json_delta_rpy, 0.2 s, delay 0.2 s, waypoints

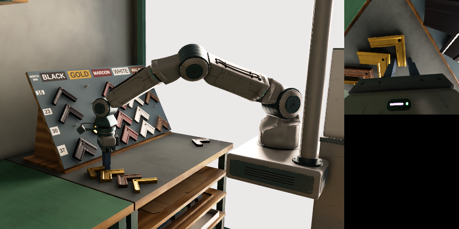R 566 393 16, 0 1 -100, 83 -55 0, 32. Camera -277 1203 449, 55 -81 -20, -82 -57 1

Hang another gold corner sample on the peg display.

{"arm": {"position": {"x": 0.0, "y": -0.2, "z": -0.5}, "rotation": {"roll": -0.4, "pitch": -0.2, "yaw": 0.3}, "grip": 0.00}}
